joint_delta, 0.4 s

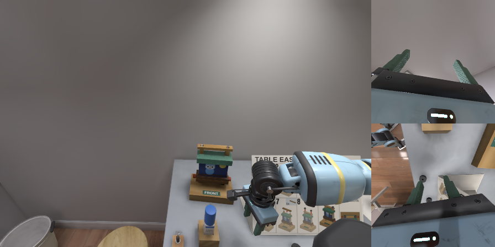R joints 90 80 -100 129 -107 75 -25, 311 -368 120, 0 -2 -100, 97 -23 1, 51. L joints 105 31 -19 85 53 -78 50, 579 284 776, 93 -37 -4, 26 70 -66, 110. Torso joints 501. Base. Camera 119 -37 655, 81 -36 -46, -41 -91 0

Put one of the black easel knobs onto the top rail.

R414556449522403397471500 L500500500499500501500500
